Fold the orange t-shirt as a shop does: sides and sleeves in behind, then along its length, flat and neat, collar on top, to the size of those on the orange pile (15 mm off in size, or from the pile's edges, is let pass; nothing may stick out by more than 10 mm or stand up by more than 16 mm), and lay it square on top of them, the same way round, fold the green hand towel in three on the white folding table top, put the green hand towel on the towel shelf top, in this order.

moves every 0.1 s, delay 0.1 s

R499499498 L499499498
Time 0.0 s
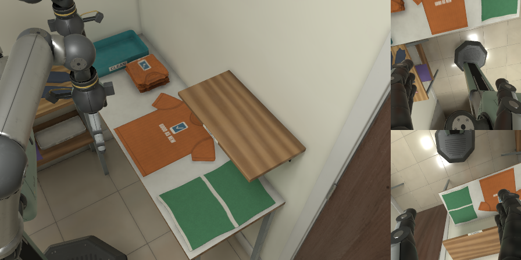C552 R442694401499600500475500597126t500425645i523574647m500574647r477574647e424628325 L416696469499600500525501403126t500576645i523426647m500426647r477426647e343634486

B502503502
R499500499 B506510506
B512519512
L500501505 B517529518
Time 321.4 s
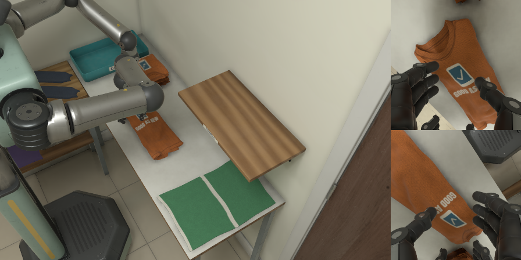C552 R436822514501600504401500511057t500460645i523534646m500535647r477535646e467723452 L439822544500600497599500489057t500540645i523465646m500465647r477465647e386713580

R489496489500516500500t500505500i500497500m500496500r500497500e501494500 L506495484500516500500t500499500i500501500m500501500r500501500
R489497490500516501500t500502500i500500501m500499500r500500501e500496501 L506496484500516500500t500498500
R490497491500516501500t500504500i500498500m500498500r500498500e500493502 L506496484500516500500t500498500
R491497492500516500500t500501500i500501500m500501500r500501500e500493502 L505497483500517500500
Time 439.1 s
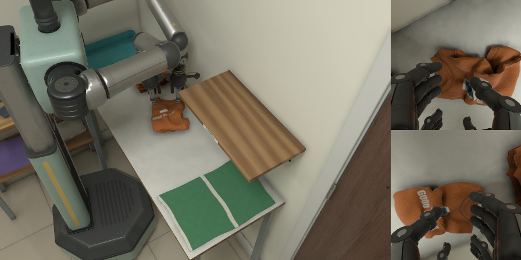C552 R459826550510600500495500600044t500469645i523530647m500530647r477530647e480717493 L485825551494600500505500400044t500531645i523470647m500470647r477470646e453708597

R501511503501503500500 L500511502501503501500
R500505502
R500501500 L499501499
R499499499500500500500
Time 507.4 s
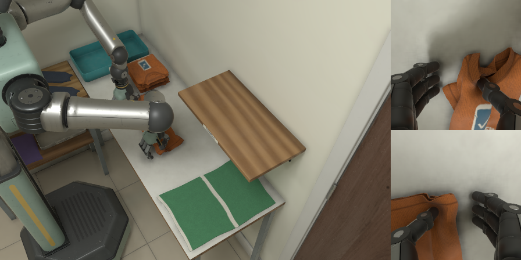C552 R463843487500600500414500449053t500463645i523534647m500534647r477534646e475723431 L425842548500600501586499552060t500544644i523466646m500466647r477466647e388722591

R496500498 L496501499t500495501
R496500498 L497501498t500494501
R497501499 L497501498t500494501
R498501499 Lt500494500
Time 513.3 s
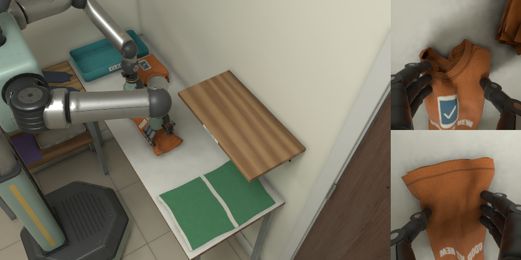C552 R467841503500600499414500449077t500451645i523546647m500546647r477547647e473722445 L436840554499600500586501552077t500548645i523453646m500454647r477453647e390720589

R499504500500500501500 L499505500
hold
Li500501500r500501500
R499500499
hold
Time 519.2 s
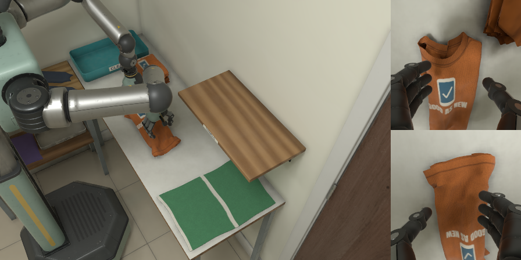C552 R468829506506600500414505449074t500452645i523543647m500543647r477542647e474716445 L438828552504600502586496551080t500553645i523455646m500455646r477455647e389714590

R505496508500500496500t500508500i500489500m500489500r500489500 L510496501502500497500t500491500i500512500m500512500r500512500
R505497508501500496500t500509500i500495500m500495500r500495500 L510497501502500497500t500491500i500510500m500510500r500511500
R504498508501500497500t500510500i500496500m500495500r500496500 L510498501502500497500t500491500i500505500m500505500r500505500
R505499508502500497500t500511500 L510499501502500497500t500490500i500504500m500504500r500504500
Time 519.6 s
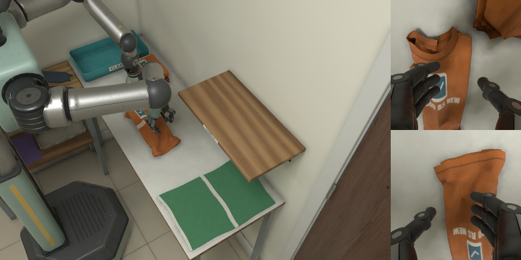C552 R470828510511599501415510449054t500460645i523530647m500531647r477530647e473715448 L443827553508600505585491551058t500544645i523468646m500468646r477468647e391713589

R505500508t500503499i500496499m500496499r500496499 L510500501t500489500i500502500r500502500
R504502508501500498500t500501500i500499500m500499500r500499500 L510501501501500498500t500498500i500502500r500503500
R504502508501500498500t500503500 L510502501501500498500t500495499i500504500m500504500r500504500
R505503507501500498500t500505500i500499500m500498500r500498500 L509503501501500498500t500497500i500500501m500501500r500499500
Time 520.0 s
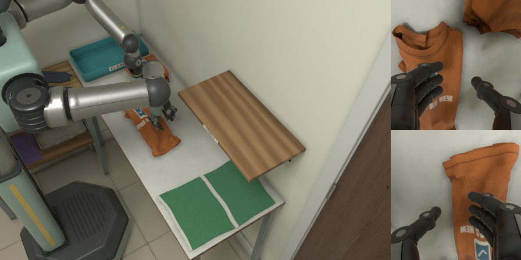C552 R473828514514599502415514449043t500467645i523528646m500528647r477528647e472716451 L448827553511599507585487551045t500534645i523472646m500472646r477472647e392714587

R505503507501500498500t500509498i500496499m500496499r500496499 L509503500501500498500t500498500i500501500r500499500
R504503507502500498500t500501500i500499500m500500499r500500499 L508504501502500498500t500493499i500502500m500502500r500502500
R503504506502500498500t500499500i500501500m500502500r500502500 L508504501502500498500t500498500i500499500m500499500r500499500
R503504505501500498500 L507505501501500498500r500499500
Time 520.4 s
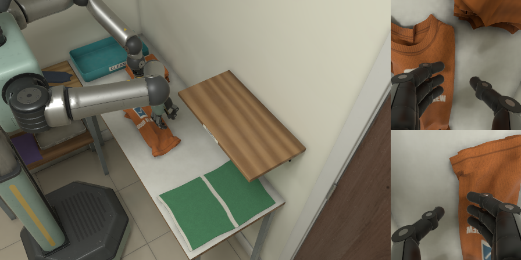C552 R475830517517598504416517449036t500473644i523526646m500526646r477526646e472717453 L452829554514599509585484551040t500531645i523474647m500474646r477473647e394715585

R503504505 L507504501501500498500m500498500
R502504504501500499500 L506504501
R501504503 L504503500
R501502502 L501502499500500499500
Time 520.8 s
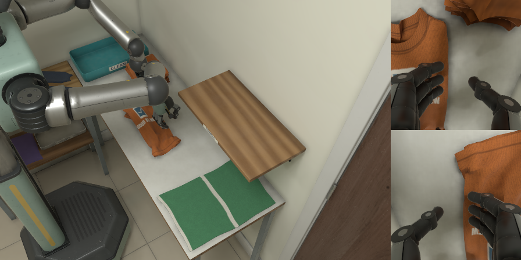C552 R477832520519598505416519449040t500471645i523527646m500528647r477528646e471719455 L456831554516598510584481550040t500530645i523472647m500472646r477472647e396717583

R500500501500500499500
hold
L499499500
hold
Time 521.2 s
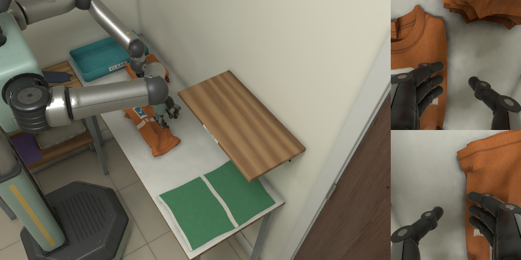C552 R477833520520598506416520449040t500471645i523528646m500528647r477528646e470719456 L457832554517598510584480550040t500530645i523472647m500472646r477472647e396718583

R499502499 L500502500
R499505499 L499506500
R499508499501500500500 L499509499
R499510499 L499509499
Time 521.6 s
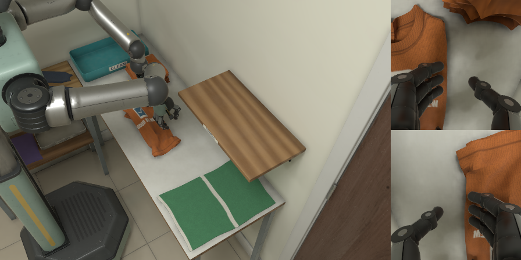C552 R477835520520598506416520449040t500470645i523528646m500528647r477528646e470720456 L457834554517598510584480550040t500530645i523472647m500472646r477472647e396719583

R499511498 L499510499
R499510499501499501500 L499510500
R499509499 L499509500e505505494
R499507499e498503504 L499506500e504503496
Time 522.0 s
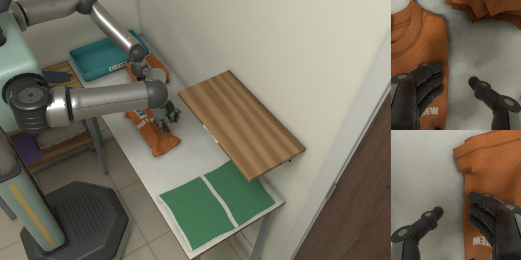C552 R477839520519598507416520449040t500470645i523528646m500528647r477528646e470723455 L457838554517598510584480550040t500530645i523472647m500472646r477472647e396722582

L499503500
hold
R499500500
hold
hold
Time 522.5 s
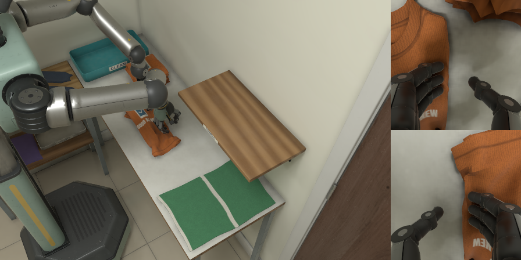C552 R477841520519598507416520449040t500470645i523528646m500528647r477528646e470724456 L456840554517598510584480550040t500530645i523472647m500472646r477472647e397723581

hold
hold
R499500500 Lr500499500
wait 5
Li500499499
hold
L499500500
Li500499500
Li500500501
hold
hold
Rr500500501
R500499501 L501500500
R502499502 L502500501
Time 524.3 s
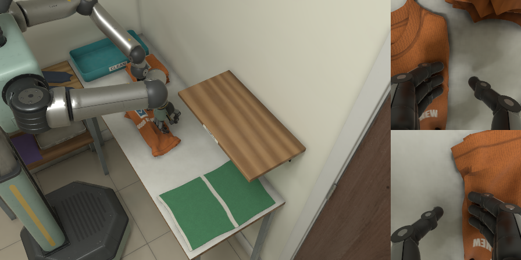C552 R477841520519598507416520449040t500470645i523528646m500528647r477528646e470724456 L457840554517598510584480550040t500530645i523472647m500472646r477472647e397723581

R503500502 L503500502
R503500502 L504499502
R504499503 L504499502
R505499503 L505499503
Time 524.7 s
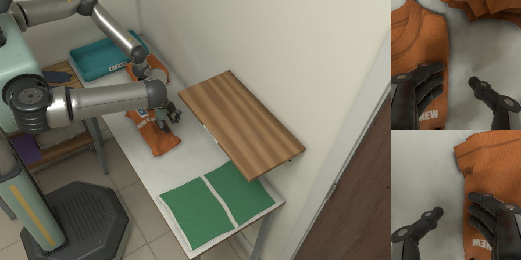C552 R478841521519598507416520449040t500470645i523528646m500528647r477528647e469724457 L458840555517598510584481550040t500530645i523472647m500472646r477472647e397723580

R505499503r500501499 L505499503
R504499503 L504499503
R504499503r500500499 L504499503
R504499502 L504499503
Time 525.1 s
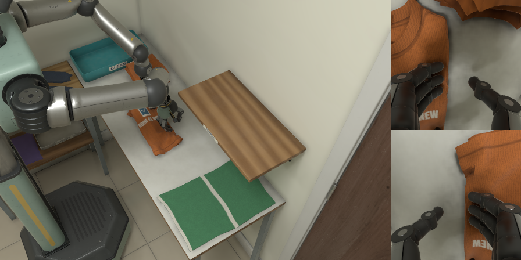C552 R481841523519598507416520449040t500470645i523528646m500528647r477528647e469724458 L460840557517598510584480550040t500530645i523472647m500472646r477472647e398723579

R505499502 L504499503
R504498502 L504499503
R503499502 L503499502r500501500
R502499501 L502500501
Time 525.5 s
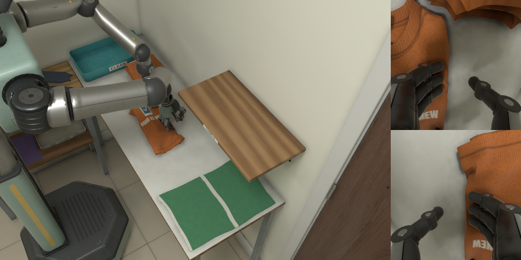C552 R483841524519598507416520449040t500470645i523528646m500528647r477528646e469724459 L463840558517598510584480550040t500530645i523472647m500472646r477472647e398723579

R501500500 Li500501500
L500499500
hold
R499499500
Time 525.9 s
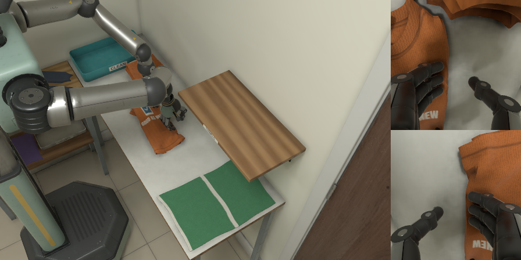C552 R484841524519598507416520449040t500470645i523528646m500528647r477528646e468724459 L463840559517598510584480550040t500530645i523472647m500472646r477472647e398723578

hold
hold
R499494499t500498500i500502500m500502500r500502500 L498495499t500501500i500499500m500498500r500498500
R498489499t500495500i500506500m500505500r500505500 L498489499t500505500i500494500m500495500r500495500
R498486499t500491500i500509500m500508500r500508500 L498486499t500508500i500491500m500492500r500492500
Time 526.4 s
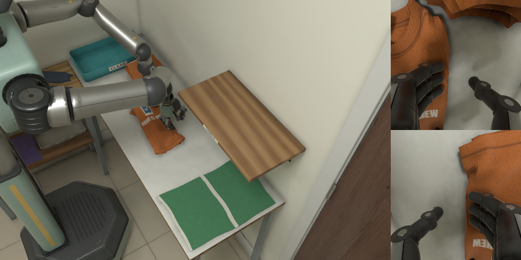C552 R484840524519598507416520449042t500470645i523529646m500529647r477529646e468724459 L463839558517598510584480550041t500530645i523472647m500471646r477471647e398723578

R497485498t500489500i500511500m500511500r500510500 L497485499t500511500i500489500m500490500r500490500
R497485498t500488500i500511500m500512500r500511500 L496485498t500512500i500489500m500489500r500489500
R496486497499501501500t500488500i500511500m500512500r500512500 L496485498500500501500t500513500i500489500m500488500r500488500
R495486497499501502500t500488500i500511500m500511500r500512500 L494487498499500502500t500513500i500489500m500488500r500488500
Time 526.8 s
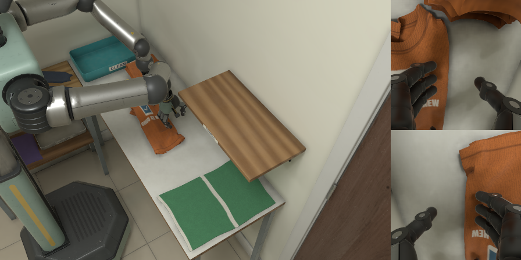C552 R483834524519598507416520449065t500458645i523541647m500541647r477541646e470720457 L462833558517598510584480550064t500541645i523459647m500460647r477460647e397719581

R494487495499500502500t500489500i500510500m500510500r500511500 L493488497498500503500t500512500i500489500m500489500r500489500
R492488494498500503500i500507500r500507500 L491488497498500503500t500508500
R490489492498500503500 L488489497498500503500
R489489491498500503500 L485490497498500503500
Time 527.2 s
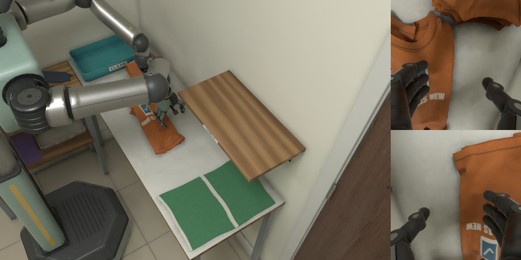C552 R480829522515599505415515449087t500447645i523552647m500552647r477552646e471717456 L459828557513599508585485551088t500553645i523448647m500448647r477448647e396715582

R488490490498500503500 L483490497499500503500
R487492489498500503500 L482491496499500503500
R487493488498500503500 L482493496498500503500
R487495489498500503500 L482496496498500503500
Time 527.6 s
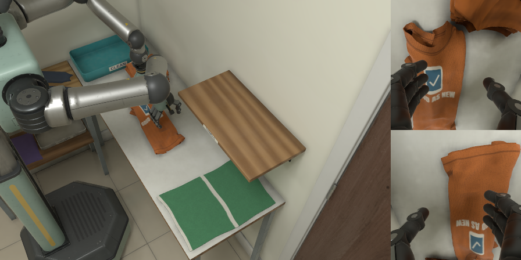C552 R475825517511599502415510449089t500446645i523553647m500553647r477553646e472714453 L452824556508599506585490551090t500554645i523447647m500447647r477447647e394712586

R487496490 L482497496498500502500
R488497490499500502500 L483497497499500502500
R490497491499500502500 L486498498499500502500e499495502
R493499494 L492499498e500497500
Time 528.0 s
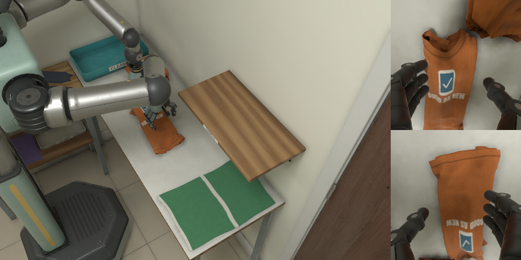C552 R470824513508600501414507449089t500446645i523553647m500553647r477553646e473713450 L445823555506600504586493551090t500554645i523447647m500447647r477447647e391711589

hold
hold
hold
L499499499 B496500497
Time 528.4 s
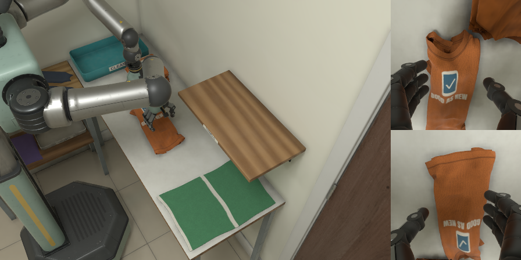C552 R469824512507600500414506449089t500446645i523553647m500553647r477553646e473713449 L444823554505600503586495551090t500554645i523447647m500447647r477447647e390710589

B485501489
B475502482
R496496497 B473502481
B483501488
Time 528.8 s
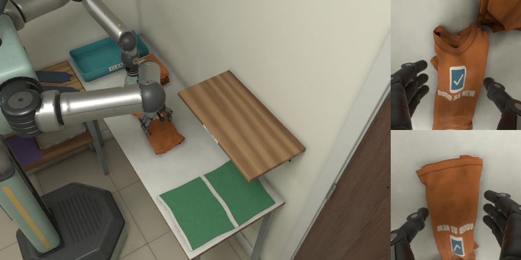C552 R464824504506600500413505452089t500446645i523553647m500553647r477553646e467713442 L440823547504600503588495548090t500554645i523447647m500447647r477447647e389710586

hold
hold
hold
hold
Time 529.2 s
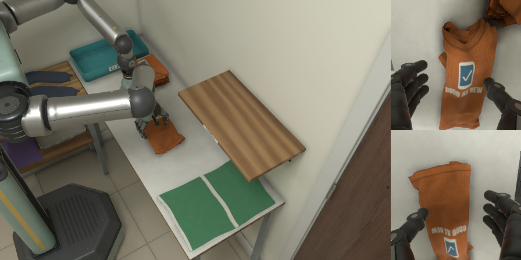C552 R462824502506600500412505453089t500446645i523553647m500553647r477553646e463714438 L439823545504600503588495547090t500554645i523447647m500447647r477447647e387711582

hold
L495496497
hold
hold
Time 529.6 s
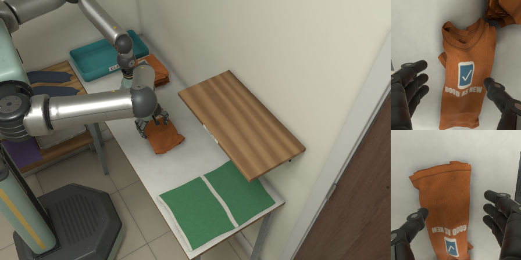C552 R461823501507600500412506453089t500446645i523553647m500553647r477553646e463713438 L438823544505600503588494547090t500554645i523447647m500447647r477447647e387710583

hold
R501500501t500503500i500499500r500499500 L500500502t500496500m500501500r500501500
R501498501t500507500i500496500m500496500r500495500 L499499504t500493500i500503500m500504500r500504500
R502498502t500510500i500492500m500493500r500492500 L498498506t500490500i500507500m500508500r500507500
